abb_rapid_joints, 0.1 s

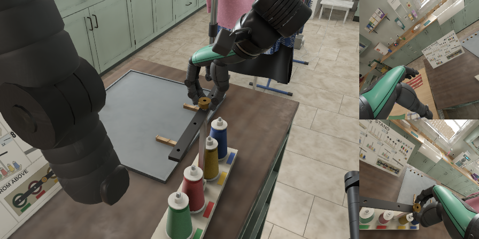R joints 89 9 -87 99 54 -106 110, 437 68 279, 2 3 -100, 91 -41 1, 17, tips 16 31 124, 24 64 125, 6 62 125, -10 43 56, -22 41 51. L joints 86 65 -21 79 65 -115 -2, 416 503 564, 0 1 -100, -100 0 0, 96, tips 15 12 123, 21 -106 124, 4 -106 125, -13 -107 122, -28 -104 102. Torso joints 413. Base. Camera 316 548 621, 27 -74 -62, -94 -34 -1
T_ROB_R: MoveAbsJ [89.5,8.8,-86.8,99.5,53.8,-105.9,109.5], vmax, fine, tool0;
T_ROB_R: g_MoveTo 17.1;
T_ROB_R: Set_thumb [15.6,30.9,124.2];
T_ROB_R: Set_index [23.9,64.3,125.3];
T_ROB_R: Set_middle [6.0,61.7,124.7];
T_ROB_R: Set_ring [-10.2,42.8,55.8];
T_ROB_R: Set_little [-21.8,41.4,51.2];
T_ROB_L: MoveAbsJ [85.7,64.8,-20.6,79.1,65.4,-115.1,-2.0], vmax, fine, tool0;
T_ROB_L: g_MoveTo 96.0;
T_ROB_L: Set_thumb [15.0,12.0,123.1];
T_ROB_L: Set_index [21.1,-105.7,124.2];
T_ROB_L: Set_middle [4.0,-106.2,125.3];
T_ROB_L: Set_ring [-12.5,-106.9,121.5];
T_ROB_L: Set_little [-28.1,-104.4,102.2];
Set_torso [413.1];
Set_base [0.0,0.0,0.0];

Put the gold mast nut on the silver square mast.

T_ROB_R: MoveAbsJ [91.1,8.8,-88.0,99.5,55.5,-104.7,110.1], vmax, fine, tool0;
T_ROB_R: g_MoveTo 18.1;
T_ROB_R: Set_thumb [15.6,30.0,124.2];
T_ROB_R: Set_index [24.2,65.2,125.3];
T_ROB_R: Set_middle [6.0,62.8,124.7];
T_ROB_R: Set_ring [-10.6,42.3,55.9];
T_ROB_R: Set_little [-21.4,41.3,51.3];
T_ROB_L: MoveAbsJ [85.5,64.9,-20.5,79.3,65.5,-115.1,-2.0], vmax, fine, tool0;
